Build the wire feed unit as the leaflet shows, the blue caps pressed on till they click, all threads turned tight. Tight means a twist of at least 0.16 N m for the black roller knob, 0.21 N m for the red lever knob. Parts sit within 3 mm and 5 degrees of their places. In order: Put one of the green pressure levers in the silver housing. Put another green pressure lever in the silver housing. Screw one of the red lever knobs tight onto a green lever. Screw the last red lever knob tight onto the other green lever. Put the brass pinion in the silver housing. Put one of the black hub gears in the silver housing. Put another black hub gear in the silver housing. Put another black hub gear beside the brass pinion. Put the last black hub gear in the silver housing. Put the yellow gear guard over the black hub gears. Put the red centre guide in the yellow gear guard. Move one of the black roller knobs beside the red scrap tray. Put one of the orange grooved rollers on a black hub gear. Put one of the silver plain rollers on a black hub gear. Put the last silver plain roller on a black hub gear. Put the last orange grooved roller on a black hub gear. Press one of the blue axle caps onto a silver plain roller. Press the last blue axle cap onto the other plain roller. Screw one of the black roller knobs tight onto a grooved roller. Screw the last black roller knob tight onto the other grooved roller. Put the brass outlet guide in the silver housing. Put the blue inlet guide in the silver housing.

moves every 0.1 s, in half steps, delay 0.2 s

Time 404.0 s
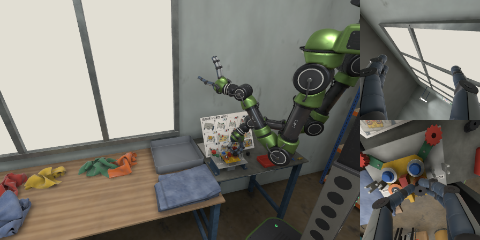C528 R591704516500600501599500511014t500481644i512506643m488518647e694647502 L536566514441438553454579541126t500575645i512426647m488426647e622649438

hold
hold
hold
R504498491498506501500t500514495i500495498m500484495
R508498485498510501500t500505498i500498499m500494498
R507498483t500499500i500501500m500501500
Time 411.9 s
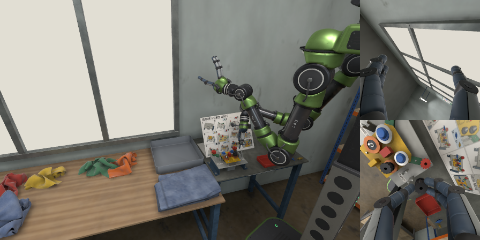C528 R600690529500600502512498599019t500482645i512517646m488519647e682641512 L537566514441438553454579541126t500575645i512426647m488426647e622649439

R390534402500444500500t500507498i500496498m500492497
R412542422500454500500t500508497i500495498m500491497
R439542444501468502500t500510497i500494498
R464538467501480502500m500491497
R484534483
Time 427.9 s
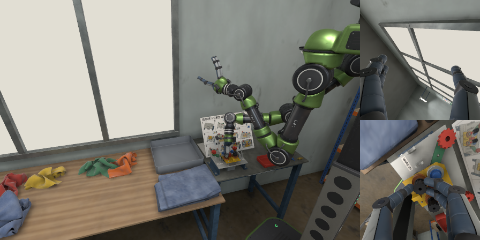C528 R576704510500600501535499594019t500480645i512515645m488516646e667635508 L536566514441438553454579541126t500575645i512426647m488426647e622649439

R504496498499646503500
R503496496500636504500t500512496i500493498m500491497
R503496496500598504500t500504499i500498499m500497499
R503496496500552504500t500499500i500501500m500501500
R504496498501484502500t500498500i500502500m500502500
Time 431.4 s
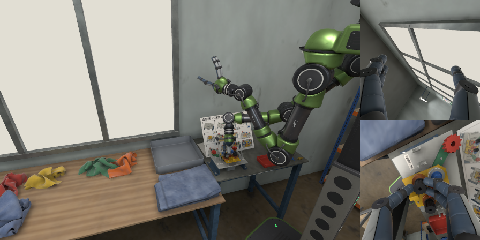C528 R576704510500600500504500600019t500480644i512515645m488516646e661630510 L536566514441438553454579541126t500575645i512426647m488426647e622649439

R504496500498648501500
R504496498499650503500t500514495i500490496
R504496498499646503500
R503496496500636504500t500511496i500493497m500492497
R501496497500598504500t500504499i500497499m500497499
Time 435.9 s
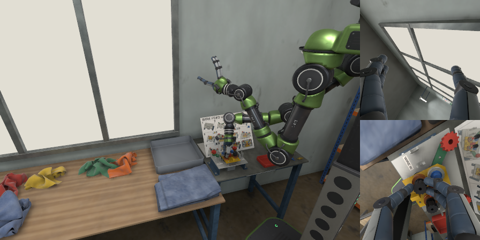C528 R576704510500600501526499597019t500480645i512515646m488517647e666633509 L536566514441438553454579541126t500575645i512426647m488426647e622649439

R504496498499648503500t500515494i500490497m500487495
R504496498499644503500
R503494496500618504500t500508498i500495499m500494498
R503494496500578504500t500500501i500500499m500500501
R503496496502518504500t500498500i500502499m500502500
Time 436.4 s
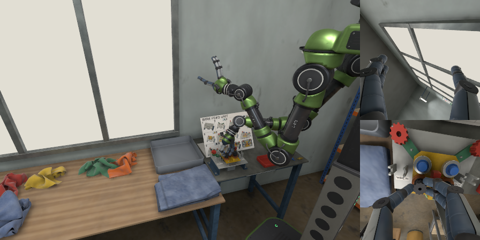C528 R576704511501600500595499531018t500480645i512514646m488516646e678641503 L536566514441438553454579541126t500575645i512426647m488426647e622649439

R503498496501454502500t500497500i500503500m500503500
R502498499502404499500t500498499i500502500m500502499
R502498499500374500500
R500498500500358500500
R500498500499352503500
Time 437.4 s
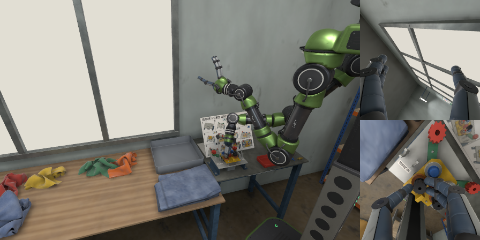C528 R576704510499600501517499598023t500478646i512517647m488517647e661630510 L536566514441438553454579541126t500575645i512426647m488426647e622649439

R504496500497610499500t500513495i500489496m500488496
R504496500498638501500t500516494i500488495m500486494
R505496497498648501500
R505496497499650503500t500516494m500487495
R503494496499646503500
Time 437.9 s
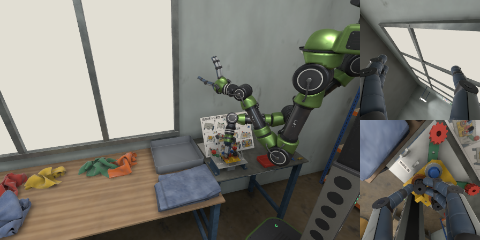C528 R576704511501600500553499585019t500480645i512514646m488516646e671637507 L536566514441438553454579541126t500575645i512426647m488426647e622649439

R503494496499636503500t500512496i500492498m500491497
R503494496500600504500t500504499i500497499m500497499
R503494496500552504500t500499500i500501500m500501500
R503496496502484504500t500498500i500502500m500502500
R501496497501428502500t500497500i500502500m500502500
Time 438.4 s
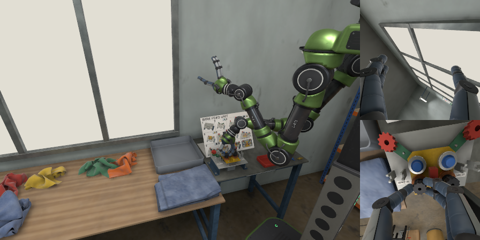C528 R576704511501600499599499513020t500479645i512515646m488516647e680642502 L536566514441438553454579541126t500575645i512426647m488426647e622649439

R502498499502386499500
R500498500500364500500
R498498501498354501500
R498496501496350502500i500499500m500498500
R500496500496350502500t500504500i500498500m500497500
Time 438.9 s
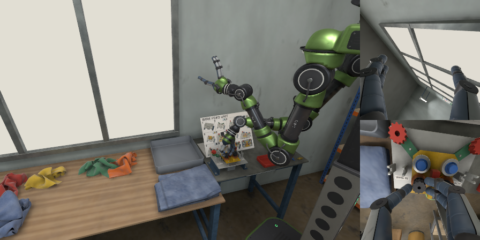C528 R577704510501600501578498563025t500476645i512517646m488518647e673638506 L536566514441438553454579541126t500575645i512426647m488426647e622649439

R501496497498352501500
R503496496498414501500
R504496498497504499500i500497499m500496499
R504496500497584499500t500508497i500492497m500490496
R504496500499628498500t500514494i500487495m500485494
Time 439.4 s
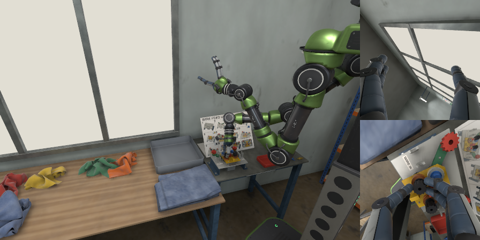C528 R576704510499600500501500600022t500478645i512517647m488518647e660629510 L536566514441438553454579541126t500575645i512426647m488426647e622649439

R506496499500644500500t500515494m500485494
R505496497498650501500t500515494
R505496497499650503500
R504496495499646503500
R503494496500620504500t500507498i500495499m500493498
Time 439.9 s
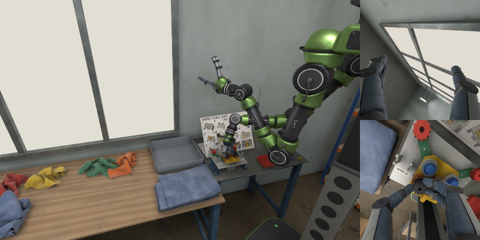C528 R576704511501600500576499565018t500480644i512514646m488515646e675639505 L536566514441438553454579541126t500575645i512426647m488426647e622649439

R502494495500578504500t500501500i500501500m500501500
R503496496500518504500t500499500i500501500m500502500
R503496496501454502500t500498500i500502500m500502500
R502498499503406501500t500498500m500502500
R502498499502374499500
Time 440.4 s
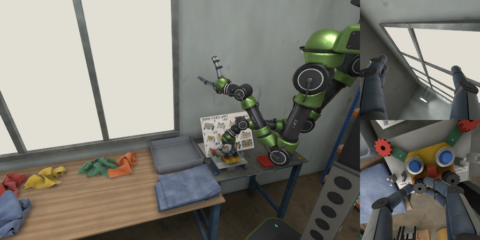C528 R576704510500600499599500512022t500478645i512516646m488517647e679642502 L537566514441438553454579541126t500575645i512426647m488426647e622649439

R500498500500358500500i500500499
R500498500498352501500
R498496501496350502500t500504501i500499501m500497500
R499496498496348502500i500501501
R501494497498362501500
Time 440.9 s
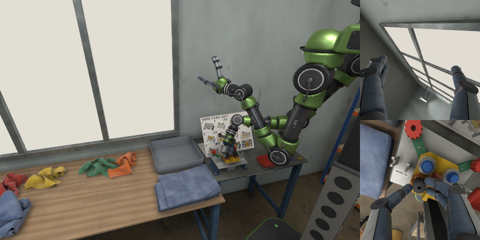C528 R576704510501600501555499583025t500476645i512517646m488519647e668635508 L536566514441438553454579541126t500575645i512426647m488426647e622649439

R504496498497404499500t500504499i500497499m500497499
R504496498497448499500t500510496i500492497m500491497
Rt500515493i500487495m500486494
R504496500i500489496m500487495
Rt500513495i500489497m500486495
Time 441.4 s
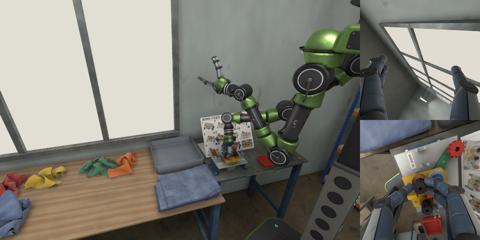C528 R576704510499600500487500599020t500480645i512516646m488517647e656625510 L536566514441438553454579541126t500575645i512426647m488426647e622649439

Rt500510497i500492498m500489497
R504496500500532500500t500512496i500491497m500488496
R503496501500578500500i500490497m500487496
R504496500500618500500t500511496i500492497m500489496
R504496500500640500500i500493497
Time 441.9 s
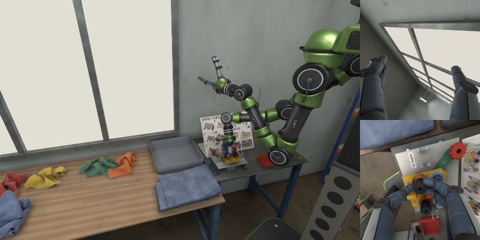C528 R576704510500600500492500600019t500480645i512515646m488517647e658628510 L536566514441438553454579541126t500575645i512426647m488426647e622649439

R504496500498648501500t500512496m500489496
R504496498498650501500t500513495i500492497m500488495
R505496497499648503500t500515495i500490497m500487495
R505496497499644503500t500516494m500486495
R503496496500618504500t500508497i500495498m500493497
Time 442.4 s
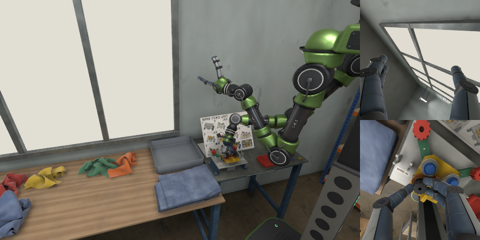C528 R576704511501600500576499565019t500480645i512514646m488516647e675639505 L536566514441438553454579541126t500575645i512426647m488426647e622649439

R503496496500576504500t500501500i500501500m500501500
R503496496502516504500t500499500i500502500m500502500
R503496496501454502500t500497500i500503500m500503500
R504498498503406501500t500497500i500503500
R502498499500374500500m500502500
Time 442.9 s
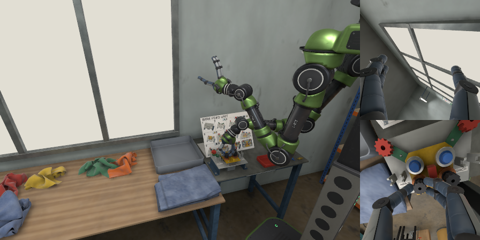C528 R576704510500600500599500512023t500478645i512516647m488518647e679642502 L537566514441438553454579541126t500575645i512426647m488426647e622649439

R500498500501358502500
R498498501498352501500t500501500i500503500m500503500
R500496500498350501500t500505500i500497500m500496500
R500496500498348501500
R501496497497376499500t500505500
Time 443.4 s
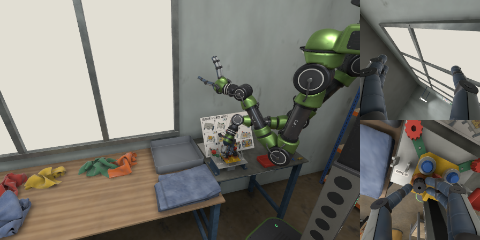C528 R576704510500600501555499583027t500476645i512520646m488521647e668635508 L536566514441438553454579541126t500575645i512426647m488426647e622649439

R504496498497458499500t500503499i500499499m500498499
R504496498497546499500t500509496i500495497m500494497
R504496500497610499500t500512495i500492497m500490496
R504496500498638501500t500510496i500494498m500492497
R506496499498648501500t500512496i500492498m500490497
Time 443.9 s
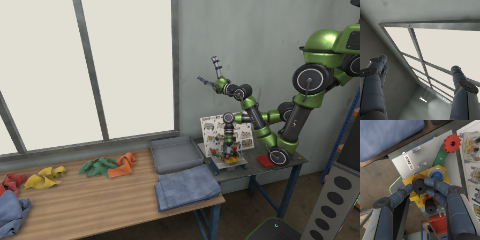C528 R576704510500600501517499598020t500480645i512516645m488517646e664632509 L536566514441438553454579541126t500575645i512426647m488426647e622649439

R506496499499650503500t500514495i500491497m500488496
R504496498499648503500t500516494i500490497m500487495
R504496498499636503500t500512496i500493498m500491497
R503496496500600504500t500504499i500498500m500497499
Rt500499500i500503500m500501500
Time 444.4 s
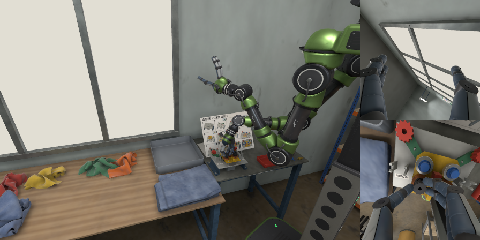C528 R576704511501600500592499540018t500480645i512513645m488517646e678641504 L536566514441438553454579541126t500575645i512426647m488426647e622649439

R503496492500512504500t500498500i500505501m500501500
R504496491501482502500t500497500i500507501m500501500
R503496494500466500500i500504500
R502498499500460500500
R501500502500456500500t500501500
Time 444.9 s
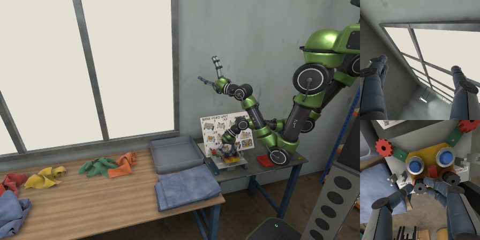C528 R576704510499600500599501515024t500477645i512517646m488519647e680642502 L537566514441438553454579541126t500575645i512426647m488426647e622649439

R501500502500456500500
R503498501500448500500
R503498501500420500500
R504498498500390500500
R502498499500366500500
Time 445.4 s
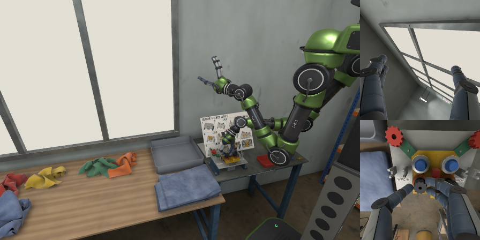C528 R576704510500600500589500545025t500477645i512519646m488520647e676640504 L536566514441438553454579541126t500575645i512426647m488426647e622649439

R500498500498354501500t500499500i500497501m500496500
R500496500498350501500t500503499i500500501m500497499
R502496499496370502500t500509498i500496499m500493498
R502494499498450501500t500516495i500491496m500489496
R504496498497538499500t500517494i500489496m500488496
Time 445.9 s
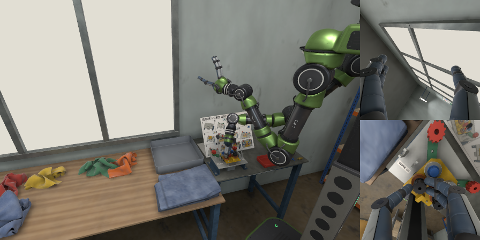C528 R576705510500600501519499598023t500478645i512518646m488517646e661630510 L536566514441438553454579541126t500575645i512426647m488426647e622649439

R504496500500606500500m500486495
R504496500500636500500
R506496499498648501500
R504496500498644501500
R502498499500482500500
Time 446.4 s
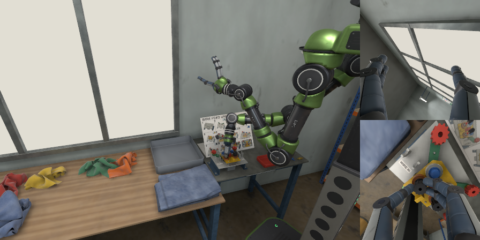C528 R576704510501600501550499586018t500480645i512514645m488517646e670636507 L536566514441438553454579541126t500575645i512426647m488426647e622649439

hold
Ri500496498
hold
hold
R506496499499510503500t500517493i500490496m500484494
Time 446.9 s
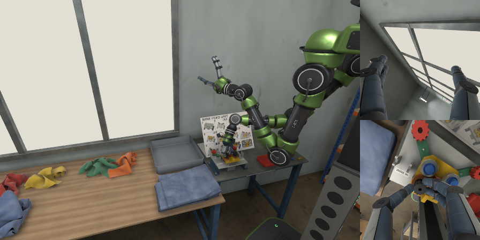C528 R576704510501600501556498583018t500480644i512515645m488517646e669636507 L536566514441438553454579541126t500575645i512426647m488426647e622649439

R506496499497528504500t500519492i500488496m500484493
R506496499497542504500m500483493
R506496499497548504500
R505496497498550501500
R505496497498552501500i500490496
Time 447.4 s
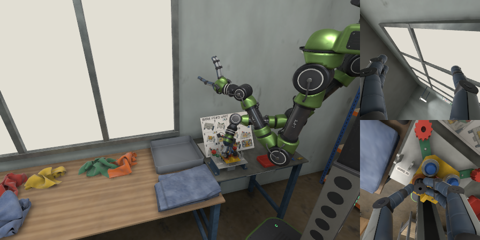C528 R576704510500600500565500576018t500480644i512514645m488516646e673638506 L536566514441438553454579541126t500575645i512426647m488426647e622649439

R505496497500552500500
R507496496500552500500
R506496495500542500500
R508496494498532501500i500493497m500481492
R508496494498524501500
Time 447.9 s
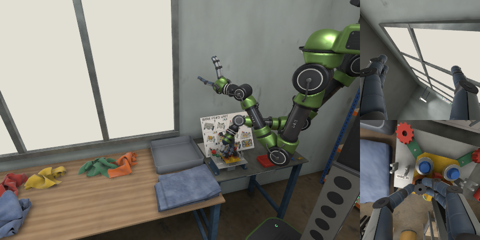C528 R576704511499600500586500551017t500481644i512512645m488517646e677640505 L536566515441438553454579541126t500575645i512426647m488426647e622649439

R507496492498522501500
R507496492500520500500t500520492i500495498m500479492
R509496491500520500500
R509496491500520500500
R509496491498520501500m500478490
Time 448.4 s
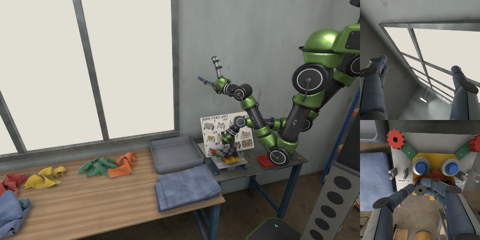C528 R576704511499600500593501537016t500482644i512510645m488518647e678641504 L536566515441438553454579541126t500575645i512426647m488426647e622649439

R508496489498520501500
R508496489498520501500
R508496489499520498500i500498499
R508496489499518498500
R508496489497518499500
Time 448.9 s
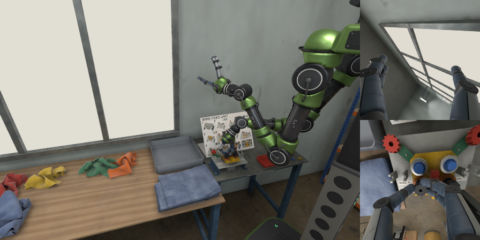C528 R576704512499600500597501525015t500482644i512509644m488519647e679642503 L536566515441438553454579541126t500575645i512426647m488426647e622649439

R507496487498520501500
R507496487498520501500
R507496487498520501500t500518492i500499499m500476490
R504498498500500500500
hold
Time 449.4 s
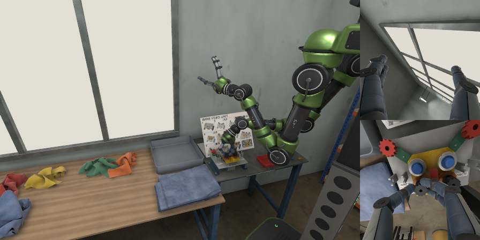C528 R576704512499600500599501514015t500482644i512509644m488519647e680642502 L536566515441438553454579541126t500575645i512426647m488426647e622649438

hold
hold
hold
R503498501500500500500
hold
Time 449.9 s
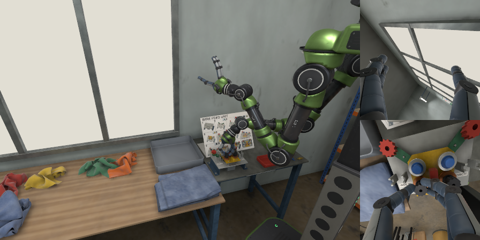C528 R576704512499600501599501517015t500482644i512510645m488519647e679641503 L536566514441438553454579541126t500575645i512426647m488426647e622649438

hold
hold
hold
R504498498498504501500t500509497i500499500m500487496
R504496498499506503500t500499500i500501500m500499500
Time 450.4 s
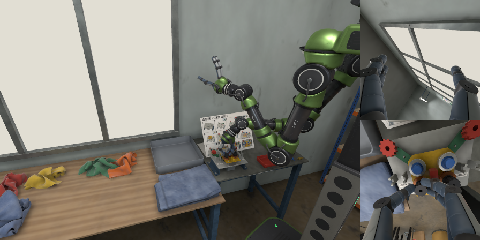C528 R576704512499600501598501517015t500482644i512510644m488519647e679641503 L536566514441438553454579541126t500575645i512426647m488426647e622649439

Rt500498500i500502500m500501500
R505496497501502502500t500497500i500503500m500502500
R504488498t500497500i500504500m500503500
R504476498
R502468499
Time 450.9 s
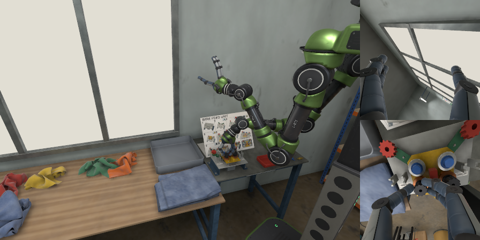C528 R576704512498600501599501516022t500478644i512512645m488522647e680642503 L536566514441438553454579541126t500575645i512426647m488426647e622649439

R504468500i500507501
R503476501t500499501i500508502
Ri500507501m500500499
Rt500499501i500505501
R502496499
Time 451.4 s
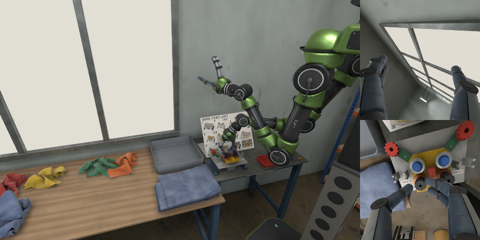C528 R576699512498600501599502516029t500477645i512521646m488524647e680642503 L536566514441438553454579541126t500575645i512426647m488426647e622649439

Rt500499500
hold
R504494498
R504488498
R504484500
R503484501
R503488501
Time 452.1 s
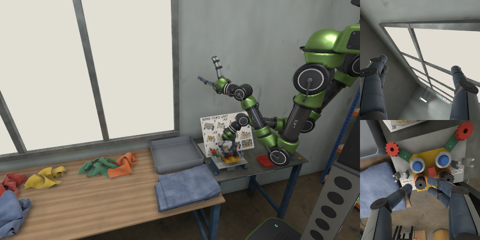C528 R576698512498600501599502516031t500475645i512523646m488523646e680642502 L536566514441438553454579541126t500575645i512426647m488426647e622649439

hold
hold
hold
hold
Rt500497501i500503501m500503501
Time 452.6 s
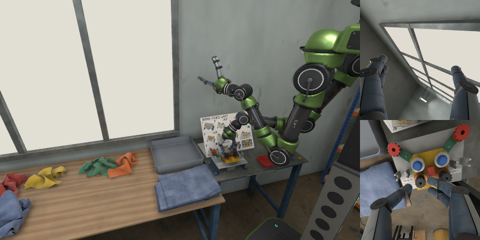C528 R576696512498600501599501516031t500475645i512523647m488524646e680642503 L536566514441438553454579541126t500575645i512426647m488426647e622649439

Rt500485504i500515504m500515504
Rt500471505i500528504m500528504
Rt500458500i500541500m500541500
Rt500466497i500537496m500537496
Rt500477495
Rt500490497
hold
